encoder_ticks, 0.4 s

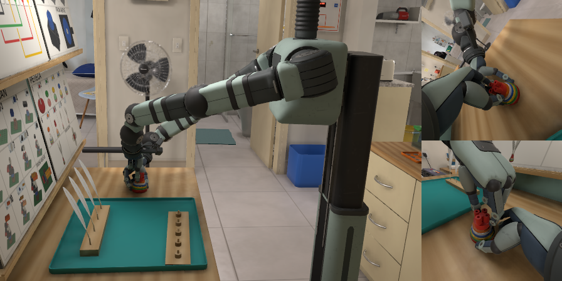R joints 60 15 13 14 -61 -27 9, 548 -115 813, -34 63 -70, 89 46 -1, 29, tips 14 10 105, 17 64 105, 6 38 53, -9 37 47. L joints 71 -13 89 21 49 -19 -140, 548 -106 850, 2 -1 -100, -11 99 -1, 10, tips 15 -23 104, 13 -54 104, 5 -38 53, -9 -36 47. Torso joints 819. Base. Camera 326 1256 1364, -1 -96 -27, -100 0 4
2728,2214,2194,2212,1350,1744,2149,29,14,10,105,17,64,105,6,38,53,-9,37,47,2855,1900,3066,2286,2608,1835,460,10,15,-23,104,13,-54,104,5,-38,53,-9,-36,47,819,0,0,2048

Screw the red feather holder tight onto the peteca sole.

2728,2213,2194,2213,1350,1743,2147,14,18,51,91,17,30,92,6,38,53,-9,37,47,2857,1893,3051,2273,2604,1821,466,0,15,-58,87,20,-22,86,5,-37,53,-9,-36,47,818,0,0,2048
